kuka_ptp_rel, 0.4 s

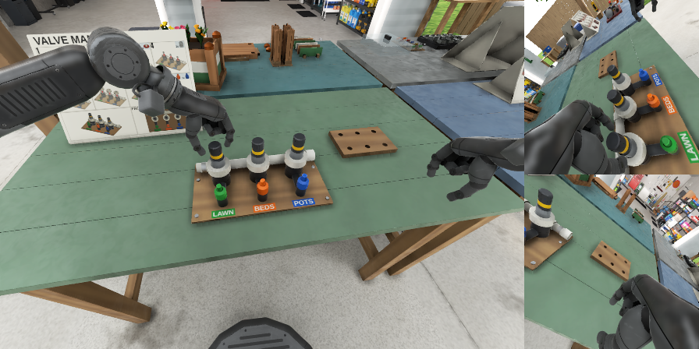R joints 141 102 -108 131 -99 82 -150, 363 -402 123, 0 0 -100, 100 -1 0, 29, tips 14 16 124, 15 77 126, 7 43 74, -10 40 66, -22 39 60. L joints 107 39 -86 98 104 -62 -8, 505 59 133, 0 -1 -100, -39 92 0, 28, tips 16 -17 124, 16 -76 126, 7 -43 71, -10 -41 62, -22 -40 55. Torso joints 208. Base. Head -6 41. Camera 139 -10 440, 66 -7 -75, -10 -100 1

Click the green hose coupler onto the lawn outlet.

R: GRIP(28.6)
L: PTP_REL {A1 0.30, A2 -0.09, A3 0.22, A4 -0.16, A5 0.25, A6 -0.38, A7 0.04}
L: GRIP(27.8)
L: SET_index({index_x -1.1, index_y 0.2, index_z 0.0})
L: SET_middle({middle_x 0.0, middle_y -0.5, middle_z 0.9})
L: SET_ring({ring_x 0.1, ring_y -0.1, ring_z 1.3})
L: SET_little({little_x -0.3, little_y 0.0, little_z 2.2})
